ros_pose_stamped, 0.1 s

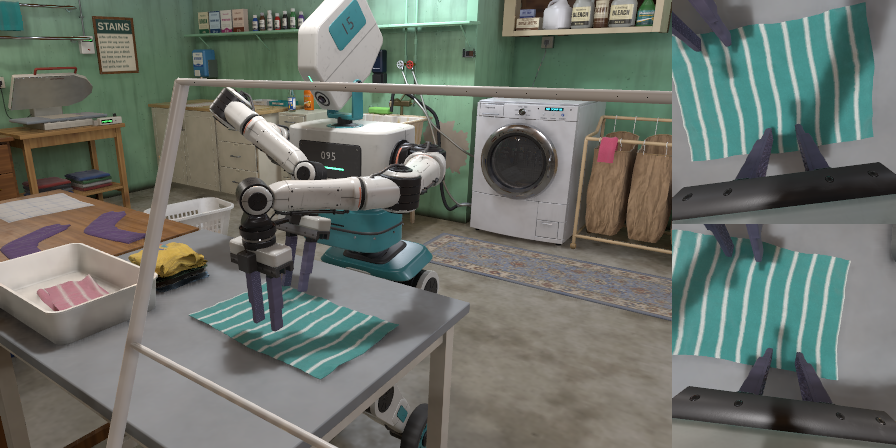R 401 83 35, 25 -2 -97, -7 -100 0, 42. L 586 167 44, -7 0 -100, 8 100 -1, 42. Base. Camera 1301 859 553, -77 -56 -30, -58 81 -1
right_pose: {position: {x: 0.4013, y: 0.0830, z: 0.0350}, orientation: {x: 0.991, y: -0.035, z: 0.128, w: 0.005}}
right_gripper: {position: 0.0419}
left_pose: {position: {x: 0.5856, y: 0.1674, z: 0.0444}, orientation: {x: -0.040, y: -0.999, z: 0.001, w: 0.033}}
left_gripper: {position: 0.0419}
base: {forward: 0.0000, left: 0.0000, turn_left: 0.000}

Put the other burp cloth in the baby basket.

right_pose: {position: {x: 0.4028, y: 0.0900, z: 0.0311}, orientation: {x: 0.993, y: -0.035, z: 0.116, w: 0.004}}
left_pose: {position: {x: 0.5947, y: 0.1344, z: 0.0384}, orientation: {x: -0.036, y: -0.999, z: 0.001, w: 0.039}}
base: {forward: 0.0000, left: -0.0001, turn_left: 0.000}
